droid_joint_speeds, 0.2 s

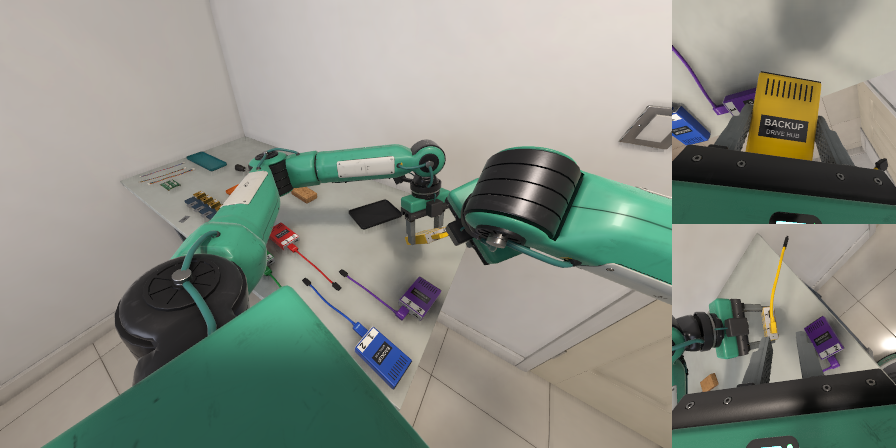R joints 97 5 -77 115 -119 99 -50, 484 125 295, 61 21 -76, -27 -85 -45, 28. L joints 79 52 -73 104 -85 88 118, 580 230 152, -1 -27 -96, 92 -38 10, 70. Torso joints 577. Camera 111 65 576, 50 56 -66, 75 -67 0

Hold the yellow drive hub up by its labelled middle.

[0.09, -0.33, -0.21, -0.32, -0.19, 0.02, -0.06, 0.74, -0.20, 0.13, 0.23, -0.11, 0.50, -0.26, -0.16, 0.46, 0.000]
